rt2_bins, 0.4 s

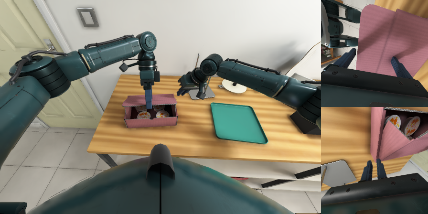R 561 -102 123, 28 37 -89, -35 90 27, 14. L 456 45 177, -45 -3 -89, 89 5 -45, 102. Base. Head 0 49. Camera 107 0 534, 66 0 -75, 0 -100 0

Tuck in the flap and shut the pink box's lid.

0 172 170 119 156 130 184 223 128 128 128 128 128 128 19 128 128 128 128 128
